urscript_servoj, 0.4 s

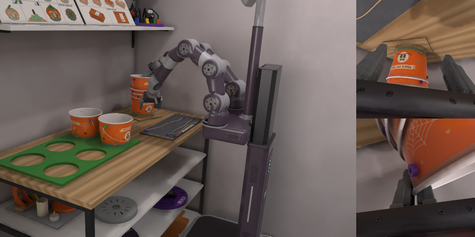R joints 16 47 -2 66 53 46 -55, 702 -235 245, 63 42 -65, -26 91 33, 11. L joints -9 10 38 94 79 27 -114, 509 19 133, 40 -51 -76, 79 61 0, 94. Torso joints 681. Base. Camera -365 1659 628, 37 -88 -29, -91 -40 6
servoj([0.2727, 0.8219, -0.0276, 1.1492, 0.9303, 0.7994, -0.9544]) # right
rq_move(225) # right
servoj([-0.1564, 0.1832, 0.6625, 1.6468, 1.3852, 0.4626, -1.9868]) # left
rq_move(1) # left
set_torso([0.681])
set_base([0.000, 0.000, 0.0000])

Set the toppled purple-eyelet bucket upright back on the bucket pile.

servoj([0.2845, 0.8502, -0.0244, 1.1229, 0.9405, 0.7913, -0.9867]) # right
rq_move(233) # right
